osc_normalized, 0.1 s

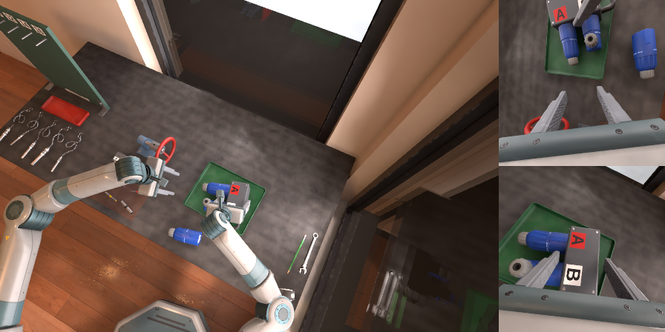R 769 -206 86, 57 -5 -82, 7 -99 11, 98. L 750 39 158, 24 -20 -95, -97 -6 -24, 66. Camera 472 -341 1199, 38 10 -92, 28 -96 1

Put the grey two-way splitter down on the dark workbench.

[0.011, -0.003, -0.016, 0.000, -0.004, 0.005, -0.52, 0.000, 0.000, 0.000, 0.000, 0.000, 0.000, -0.03]
